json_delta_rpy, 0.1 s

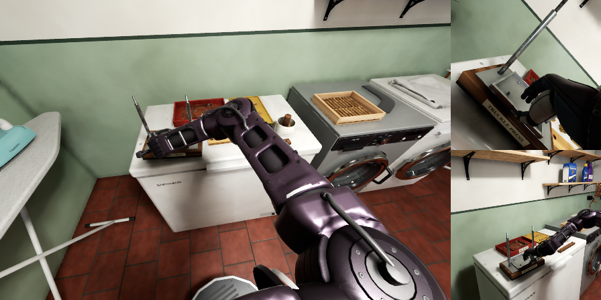R 671 -85 77, 30 -11 -95, 91 -27 32, 25, tips 13 21 104, 18 58 105, 3 58 105, -10 58 102, -23 60 92. Base. Head -30 46. Camera 122 -42 570, 59 -35 -73, -50 -86 0

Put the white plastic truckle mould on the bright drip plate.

{"arm": {"position": {"x": -11.4, "y": -6.2, "z": 9.0}, "rotation": {"roll": 0.1, "pitch": 0.6, "yaw": -0.3}, "grip": 0.94, "thumb": {"thumb_x": 0.1, "thumb_y": -10.1, "thumb_z": -1.4}, "index": {"index_x": 0.0, "index_y": 10.9, "index_z": -1.9}, "middle": {"middle_x": 0.0, "middle_y": 11.4, "middle_z": -0.9}, "ring": {"ring_x": -0.1, "ring_y": 12.3, "ring_z": -1.8}, "little": {"little_x": -0.1, "little_y": 8.5, "little_z": -3.8}}}
